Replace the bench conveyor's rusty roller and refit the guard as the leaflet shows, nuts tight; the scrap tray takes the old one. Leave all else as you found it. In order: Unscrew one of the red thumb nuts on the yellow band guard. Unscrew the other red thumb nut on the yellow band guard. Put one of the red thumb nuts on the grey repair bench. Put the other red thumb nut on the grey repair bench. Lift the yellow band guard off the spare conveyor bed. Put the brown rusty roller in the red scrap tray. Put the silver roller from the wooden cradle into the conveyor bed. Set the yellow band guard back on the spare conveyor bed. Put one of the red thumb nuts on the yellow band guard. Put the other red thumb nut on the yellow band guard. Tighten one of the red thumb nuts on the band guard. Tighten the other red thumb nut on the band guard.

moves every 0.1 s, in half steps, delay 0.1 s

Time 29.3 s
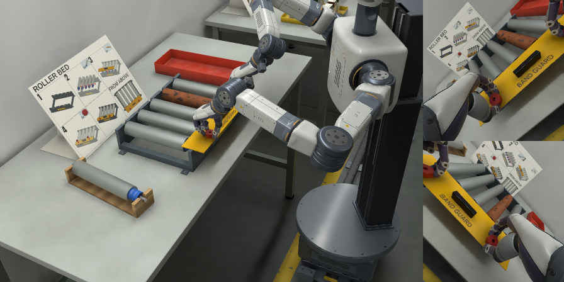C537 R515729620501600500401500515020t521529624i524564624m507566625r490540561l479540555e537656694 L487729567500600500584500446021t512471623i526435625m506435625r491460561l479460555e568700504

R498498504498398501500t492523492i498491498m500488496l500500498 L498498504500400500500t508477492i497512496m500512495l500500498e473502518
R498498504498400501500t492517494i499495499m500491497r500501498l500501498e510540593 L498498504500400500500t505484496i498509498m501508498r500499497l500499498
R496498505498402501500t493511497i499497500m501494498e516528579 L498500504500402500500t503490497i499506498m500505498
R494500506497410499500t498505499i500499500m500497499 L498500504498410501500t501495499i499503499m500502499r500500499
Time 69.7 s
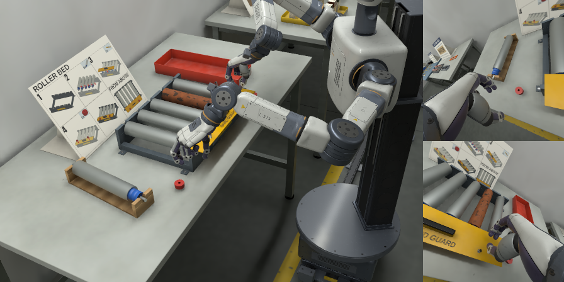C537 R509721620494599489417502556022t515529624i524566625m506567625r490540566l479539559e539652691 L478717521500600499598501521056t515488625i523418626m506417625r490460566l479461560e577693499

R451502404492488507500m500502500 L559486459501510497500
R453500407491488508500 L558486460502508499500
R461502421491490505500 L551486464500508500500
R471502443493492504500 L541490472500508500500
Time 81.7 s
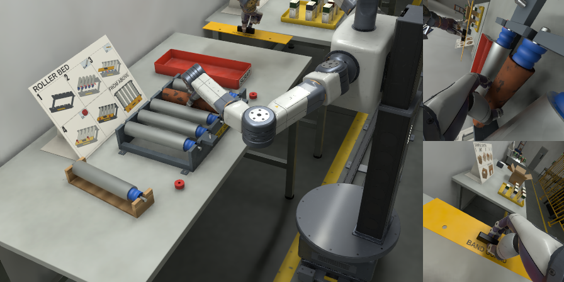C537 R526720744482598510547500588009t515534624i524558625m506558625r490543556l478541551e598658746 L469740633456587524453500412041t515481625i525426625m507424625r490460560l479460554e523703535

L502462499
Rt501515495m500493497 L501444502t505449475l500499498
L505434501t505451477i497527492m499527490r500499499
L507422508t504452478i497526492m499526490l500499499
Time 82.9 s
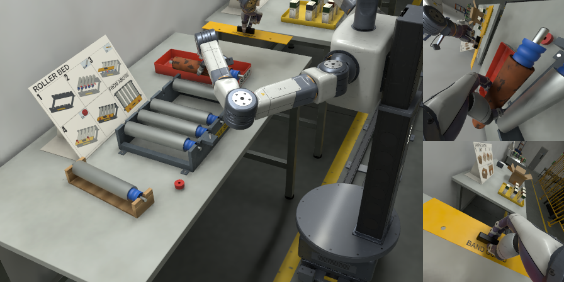C537 R526720744482598510547499588009t515534624i524558625m507558625r490543556l478541551e598658746 L481721662456587523454500411041t516481625i523425626m506424625r490457556l478458551e511698553

L540496597t503451477i498528492m499527490e471488582
Rt502515495m499492496 L529496599
L517496601501498502500t503452479i498526492m499526491
L498496600t503451478i497527492m499526490
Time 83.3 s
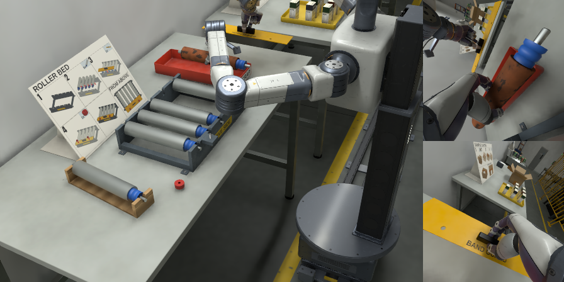C537 R526720744482598510547500588009t515534624i524558625m507558625r490543556l478541551e598658746 L488721683456587523454500411041t516481625i524426626m506424625r490457556l478458551e505697571

L483494598
L465494592t502453480i497525492m499525491
L453498587t502455481i497525493e502496591
L454514573t502456482i497524493m499524492e505500580
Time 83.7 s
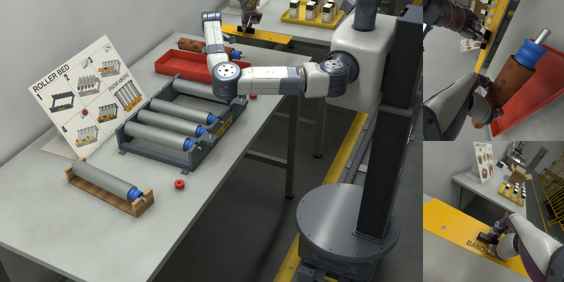C537 R526720744482598510547500588009t515534624i524558625m507558625r490543556l478541551e598658746 L481722707456587522455500411041t515481625i524426626m506424625r490457556l478458551e502696597

L461530557501498502500
L479540531t503453479i497526492m500526490
L493538508t503451478i497527492
L500520496
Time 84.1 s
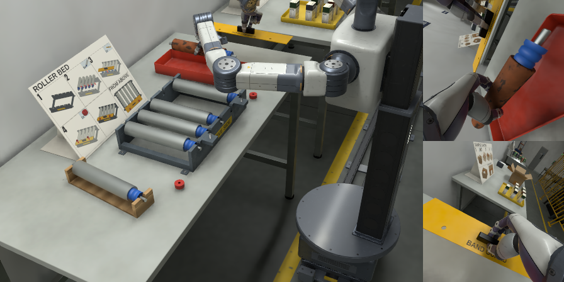C537 R526720744482598510547500588009t515534624i524558625m507558625r490543556l478541551e598658746 L475731715455587522456500410041t515481625i524426626m507424625r490457556l478458551e503700606

hold
hold
hold
Lt504453479i497526492
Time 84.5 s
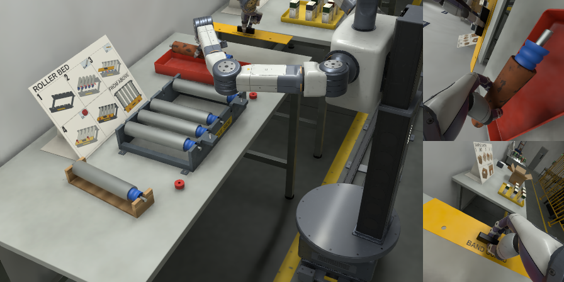C537 R526720744482598510547500588009t515534624i524558625m507558625r490543556l478541551e598658746 L475732715455586522455500410041t515481625i524426626m507423625r490457556l478458551e503700605

Lt504454481i497525493m498525491
Lt504453480i497525492
L504492495t504452479i497526492m499526490
hold
Lt504451478i498527492m499527490
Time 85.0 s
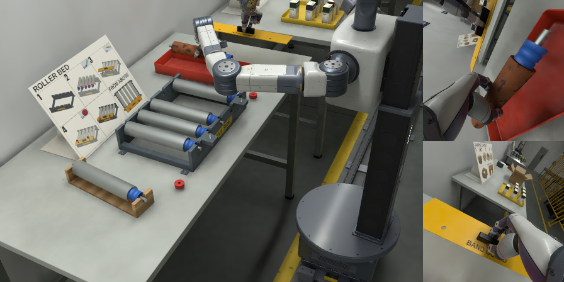C537 R526720744482598510547500588009t515534624i524558625m507558625r490543556l478541551e598658746 L475731714455586522456500410041t515481625i524426626m507424625r490457556l478458551e503700605

hold
hold
L502510499t504452479i496526492m499526490
L502528499
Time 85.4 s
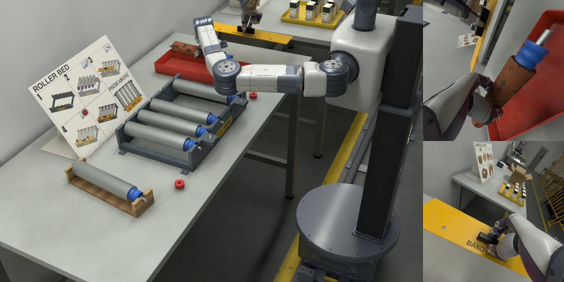C537 R526720744482598510547500588009t515534624i524558625m507558625r490543556l478541551e598658746 L475732714455586522456500410041t515481625i525426626m506424625r490457556l478458551e503700605

L503548498499500498500t504453479i496525492
L503556498
L502550499e502524499
L502536499t504451477i498527491m500527489e501512497
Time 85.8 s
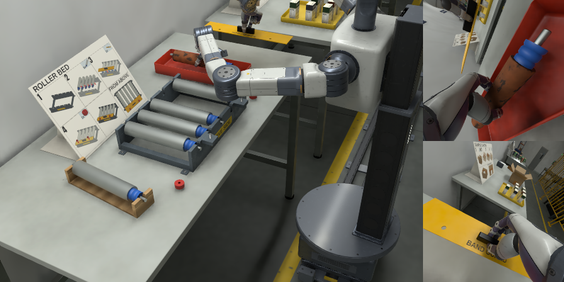C537 R526720744482598510547500588009t515534624i524558625m507558625r490543556l478541551e598658746 L475743714456587522456500410041t515481625i523426626m506424625r490457556l478458551e503705604

L504520500
L503516498t503460485i498521494m499521493
L502508499t501485497i497507499m498508498
L502502499t501501500i498498500m498499500
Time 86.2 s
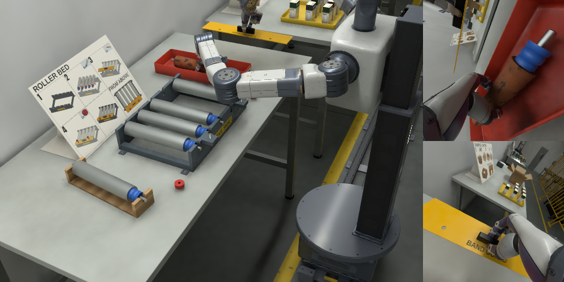C537 R526720744482598510547500588009t515534624i524558625m507558625r490543556l478541551e598658746 L475749714455587522455500410042t514482624i525426626m507424625r490457556l478458551e503709604

L502500499t501502500i499496500m499497500
L502502499t501504500i500494500m499495500
L501504497500500500500t501512499i500487500m500487500r500500503l501502503
Lt500510500i500491500m500490500r500501504l500501503
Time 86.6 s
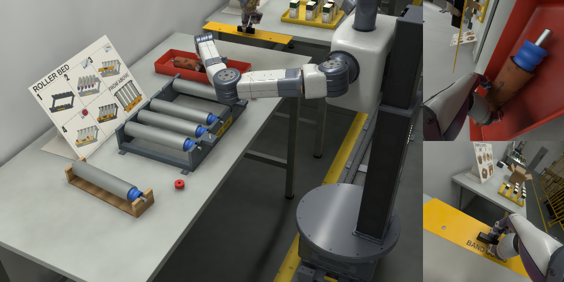C537 R526720744482598510547500588009t515534624i524558625m507558625r490543556l478541551e598658746 L475749714455587522455500411055t515488624i524419626m506417626r490457556l478458552e503709604

Lt500505500i500497500m501497500r500502507l501502505
L502500499t500499500m500504500r500501504l500501503
L502498499t500497500m500504500r500500504
L500496500r500500502l500500502
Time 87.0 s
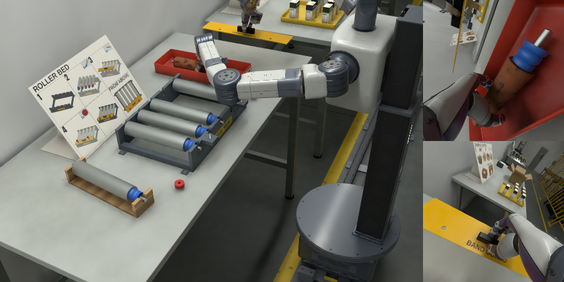C537 R526720744482598510547500588009t515534624i524558625m507558625r490543556l478541551e598659746 L475749714455587522455500411062t515492624i524415626m506415626r490459563l478460556e503709604

Lr500500502
Lr500500502
Ll500500502
Lr500501501
Lr500501501l501500501
hold
Ll501501500
L500500500
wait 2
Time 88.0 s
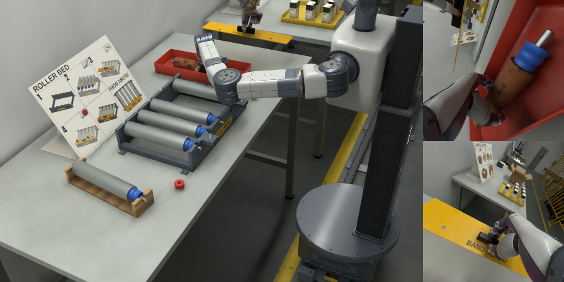C537 R526720744482598510547500588009t515534624i524558625m507558625r490543556l478541551e598659746 L475749714455587522455500411061t515491624i524415626m506415626r490460566l479461559e503709604

L500478500
L500452500
L502422499
L500408493
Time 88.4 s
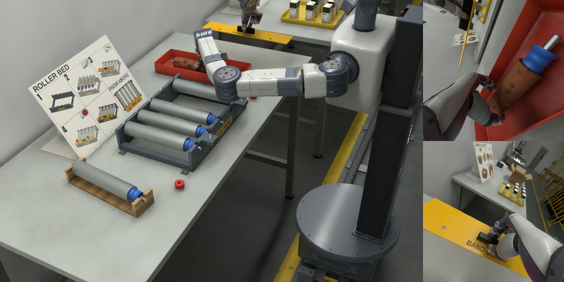C537 R526720744482598510547500588009t515534624i524558625m507558625r490543556l478541551e598659746 L475740714455587522455500411061t515491624i524415626m506415626r490460566l479461559e503705605

Ri499493497m499491495 L496410477502494499500e493450481
L489428458502486496500
L485452442505476493500
L484474433506468490500
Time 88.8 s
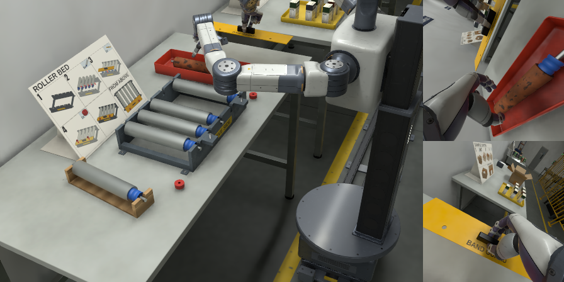C537 R526720744482598510547500588009t515534624i524558625m506558625r490543556l478541551e598658746 L473724706456587520465503407061t515491624i524415626m506415626r490460566l479461559e502697597

L483490427506464490500
L482496420506464490500
L481500419506464490500
L480500417506464490500
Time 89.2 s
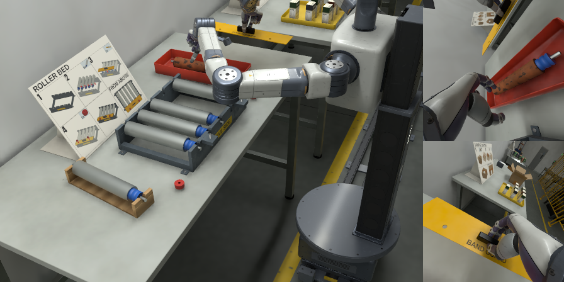C537 R526720744482598510547500588009t515534624i524558625m506558625r490543556l478541551e598658746 L470723691458590513488509401061t515491624i524415626m506415626r490460566l479461559e502696585

L480500417506464490500e512498428
L480500417506464490500e516494431
L481500416507464489500
L480500414507464489500
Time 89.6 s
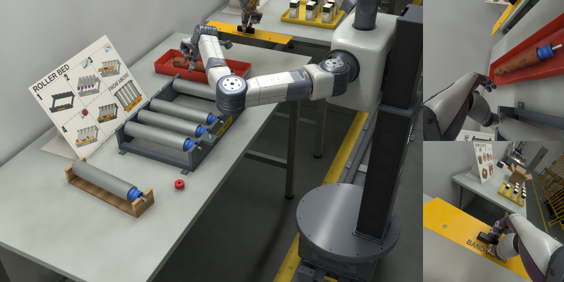C537 R526720744482598510547500588009t515534624i524558625m506558625r490543556l478541551e598659746 L466724671463593506519514403061t515491624i524415626m506415626r490460566l479461559e506696566

L478496418506464490500
L478500418506464490500
L478498418506464490500
L475498417506464490500
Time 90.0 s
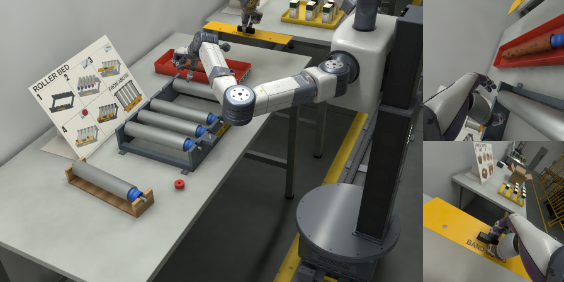C537 R526720744482598510547500588009t515534624i524558625m506558625r490543556l478541551e598658746 L461723653469595502546517413061t515491624i524415626m506415626r490460566l479461559e511697553

L475500420506464490500e525494455
L475502420506464490500
Rt501515495m500492496 L473498421506464490500
L472498419506464490500
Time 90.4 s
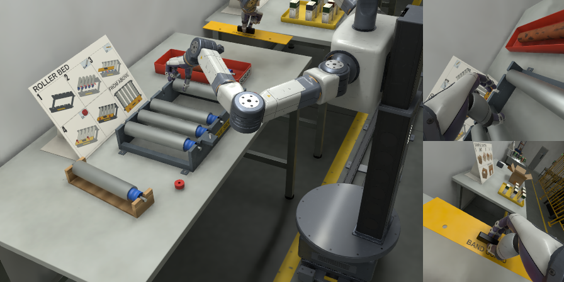C537 R526720744482598510547500588009t515534624i524558625m506558625r490543556l478541551e598658746 L456723635476597499568516429061t515491624i524415626m506415626r490460566l479461559e517697544

L469498419506464490500
L469500419506464490500t500499500i500499500
L468500421507464496500t500492500i500503500m500504500r500500499
L468500421508464502500t500499500i500499500m500501500r500499500
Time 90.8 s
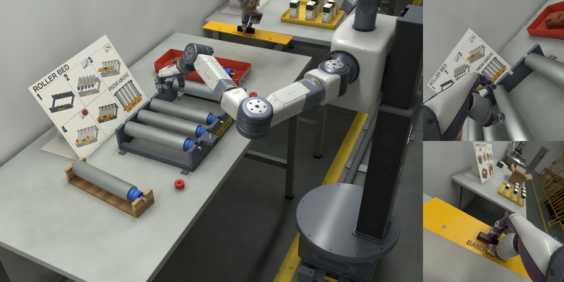C537 R526720744482598510547500588009t515534624i524558625m507558625r490543556l478541551e598658746 L450723620483598498584514447060t515491624i524415626m506415626r490460566l479461559e520697539

L468500421510464506500t500490499i499505499m500505499r500500499l500499499
L469500423510464506500t500503500i500500499m500499500r500500501l500500501
L468500424510464506500l500500501
L465500423510464506500
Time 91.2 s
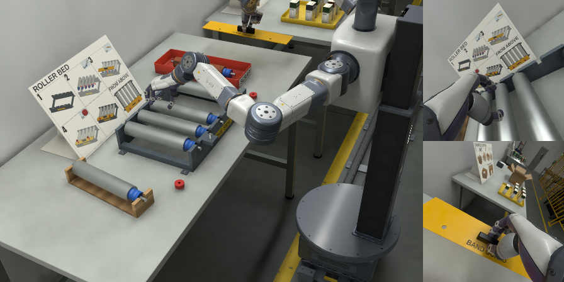C537 R526720744482598510547500588009t515534624i524558625m507558625r490543556l478541551e598658746 L443723603479598501594520473053t515486624i523418625m506418625r490460566l479461559e526698532

L463500424508464507500
L461500425508464507500
L462500427510464506500
L461500425510464506500
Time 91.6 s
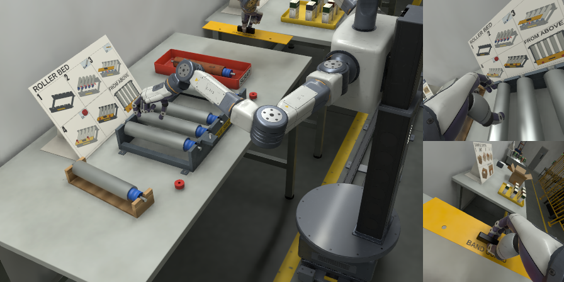C537 R526720744482598510547500588009t515534624i524558625m507558625r490543556l478541551e598658746 L435723587475597502597525501058t515489624i524417625m506417626r490460567l479461560e530698529

L460500426510464506500
L458500427510464506500
Ri499494498 L459500429508464507500e495496503
L460500431509464508500e491496505
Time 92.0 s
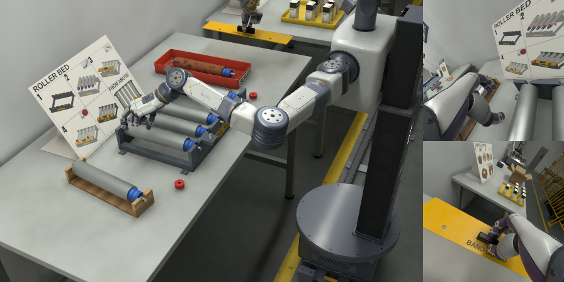C537 R526720744482598510547500588009t515534624i524558625m507558625r490543556l478541551e598658746 L425723569470595502591528532058t515489624i524417625m506417626r490460567l479461560e530698528

L459500429511462507500e489498509
L458500427510462506500e484502512
L459500429510464506500e481502515
L460502431510464506500e479502519
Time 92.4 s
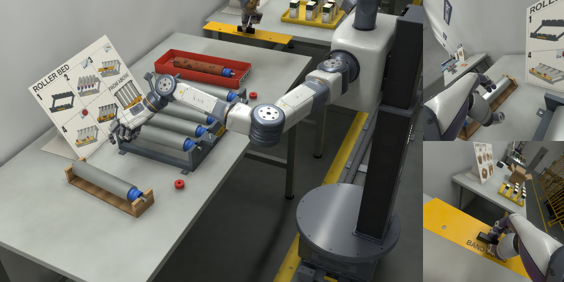C537 R526720744482598510547500588009t515534624i524558625m507558625r490543556l478541551e598658746 L417723556466594501579528554058t515489624i524417625m506417626r490460567l479461560e528698530

L462502430508464507500e476500523
L464504438508466507500e474502527
L467516443507470505500e477504527
L471530450505478504500e479504524
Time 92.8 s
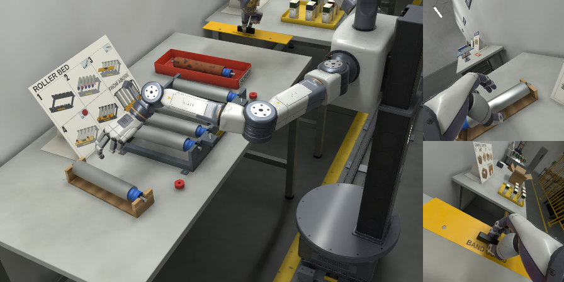C537 R526720744482598510547500588009t515534624i524558625m507558625r490543556l478541551e598658746 L409724541462592499561526575058t515490624i524417625m506416626r490460567l479461560e523698535

L479538468502488503500
L490540483
L499526494
L501510497
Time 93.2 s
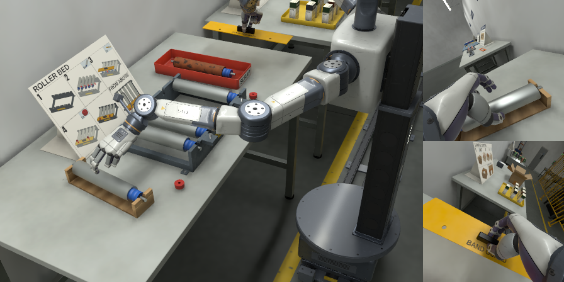C537 R526720744482598510547500588009t515534624i524558625m507558625r490543556l478541551e598658746 L405732535460592497555526580058t515490624i524417625m506416626r490460567l479461560e520700539

hold
hold
L499516494
L496534489500502500500
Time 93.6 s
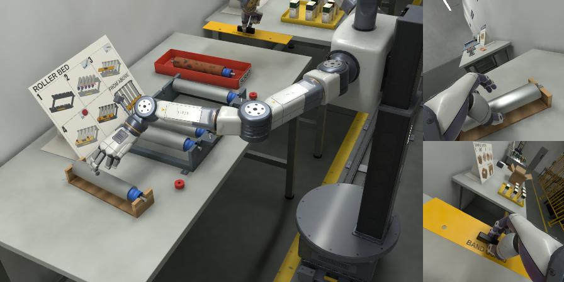C537 R526720744482598510547500588009t515534624i524558625m507558625r490543556l478541551e598658746 L405734535460592497555526580058t515490624i524417625m506416626r490460567l479461560e520701539

L495542487
L494540490
L494538490
L496534493
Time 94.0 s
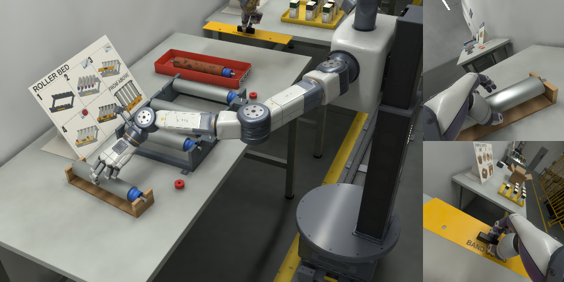C537 R526720744482598510547500588009t515534624i524558625m507558625r490543556l478541551e598658746 L404741532460592497555526579058t515490624i524417625m506417626r490460567l479461560e520702539

L498520497
Lt500494500i500507501m500506500r500500501
R496498498500500500500 L498514497502500499500t500488500i500513501m500512500
Lt500488500i500512500m500512500
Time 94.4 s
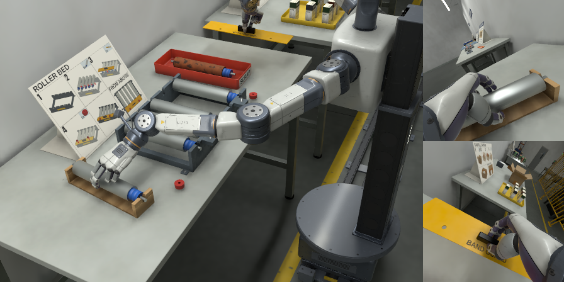C537 R526720744482598510547500588009t515534624i524558625m507558625r490543556l478541551e598658746 L404743532460592497556527579052t515487625i524420625m506420626r490460565l479461560e519704540

Lt500499500i500501500m500502500
Rt502516494 Lt501480496i499508498m500507497r500500499l500500498
Lt503460487i498518495m500516493r500500497l501500497
Lt506447477i497526492m499524490
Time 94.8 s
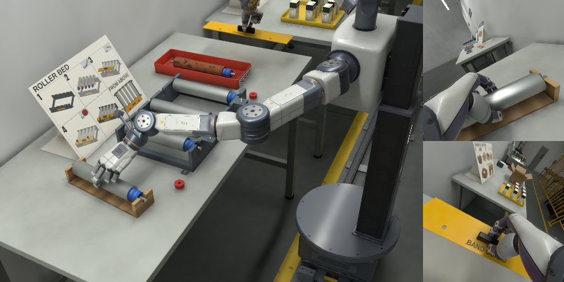C537 R526720744482598510547500588009t515534624i525558625m507558625r490543556l478541551e598658746 L404744532461592497556526579044t515484625i524425625m506425625r490459563l479461558e519704540

Lr500500497l501499497
Lt506447475i497528491m499525490
Lr500499497l500500498
Lm500526490l500500498
L498508497
L498494497r500499497l500499498
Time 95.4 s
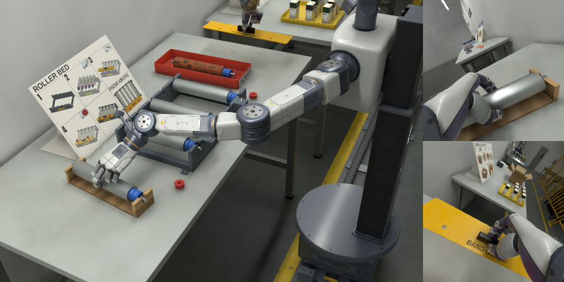C537 R526720744482598510547500588009t515534624i525558625m507558625r490543556l478541551e598658746 L404744532460592498556526579043t515483624i524425625m507425625r490457559l479460554e519704540

L498476497
L498452497
L503430501l500499498
L519414512
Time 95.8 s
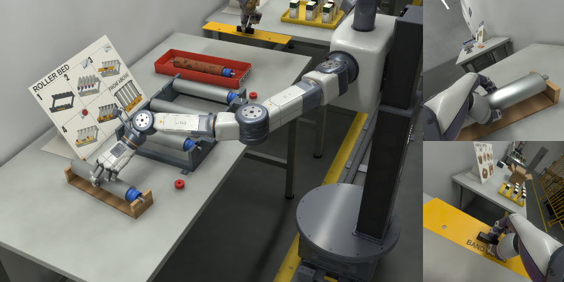C537 R525720743482598510547500588009t515534624i525558625m507558625r490543556l478541551e598658746 L403741531461592498556525579043t515483624i524425625m507425625r490457557l478460553e519703540

L537408525500498500500
L558432540503498498500
L574460556505496497500
L581480569504496495500
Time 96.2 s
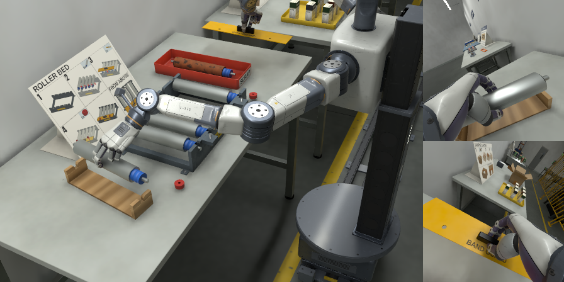C537 R525720744482598510547500588009t515534624i525558625m507558625r490543556l478541551e598658746 L412724538461592499555524580043t514483624i524425625m507425625r490457556l478459551e525699534

L576486576504496495500
Re499500498 L570490582507496496500e510492490
L563492588507498496500e502492499
L560492592506498494500e492494509
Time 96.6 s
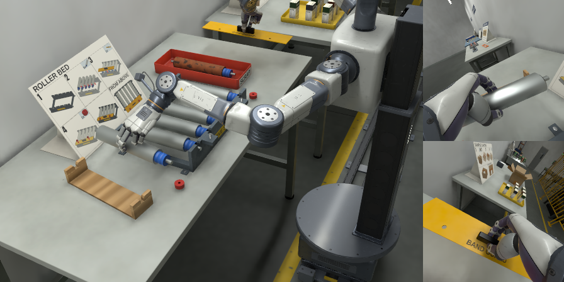C537 R526720744482598510547500588009t515534624i525558625m507558625r490543556l478541551e598658746 L425723552463593501553520583043t514483624i524425625m507425625r490457556l478459551e528698531

L556494597506498494500
L553494596507498496500t509447476r500500499
L553496596507498496500
L552496594506496494500
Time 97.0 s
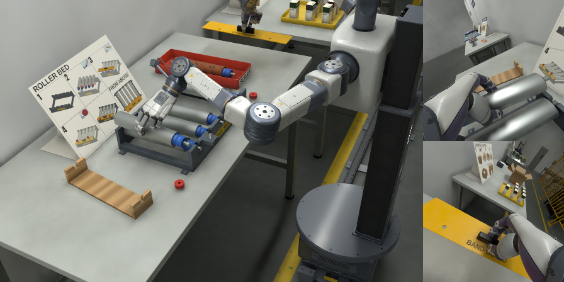C537 R525720744482598510547500588009t515534624i525558625m507558625r490543556l478541551e598658746 L437723572466594504552515584043t514483624i524425625m507425625r490457556l478459551e525698533

L553494596506496494500
L553494596507498496500e468498544
L553494596507498496500e469496546
L554494593507498496500e467492551
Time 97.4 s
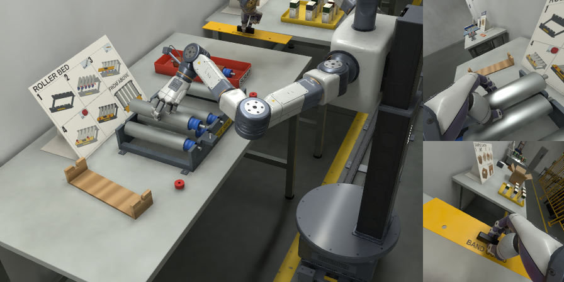C537 R525720744482598510547500588009t515534624i525558625m507558625r490543556l478541551e598658746 L449723595468594508550509586043t516483624i524425625m507425625r490457556l478459551e517698544

L553494596506498494500e468478556
L552494594504498495500e470456559
L554492593505496497500e475438561
L552492590507496496500e479442563
